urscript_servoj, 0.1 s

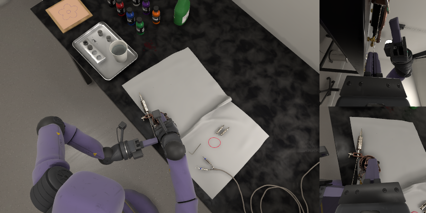R joints 58 0 -65 74 -132 42 -26, 436 181 58, 36 74 -57, 93 -22 31, 0. L joints 37 60 -91 108 -87 -55 49, 364 140 18, 91 -41 1, 1 4 100, 1. Torso joints 272. Camera 222 -39 1034, 23 25 -94, 75 -67 1
servoj([1.0149, -0.0020, -1.1293, 1.2875, -2.3101, 0.7380, -0.4516]) # right
rq_move(255) # right
servoj([0.6411, 1.0513, -1.5932, 1.8862, -1.5177, -0.9562, 0.8627]) # left
rq_move(253) # left
set_torso([0.272])

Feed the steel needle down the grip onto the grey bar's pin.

rq_move(254) # right
servoj([0.6405, 1.0553, -1.5977, 1.8759, -1.5372, -0.9538, 0.8586]) # left
rq_move(254) # left
